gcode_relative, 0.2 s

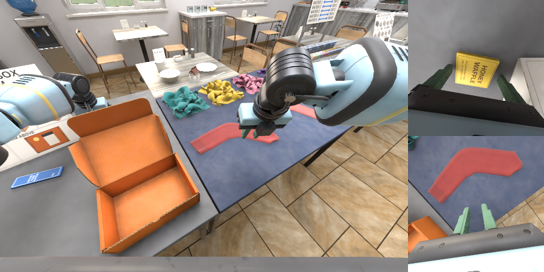R 495 -141 148, 28 1 -96, 4 -100 0, 26. L 689 467 23, 17 9 -98, -40 92 1, 102. Base. Head 0 48. Camera 210 0 455, 67 0 -74, 0 -100 0

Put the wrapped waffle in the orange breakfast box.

T2 G91 G1 X1.0 Y0.6 Z-9.9
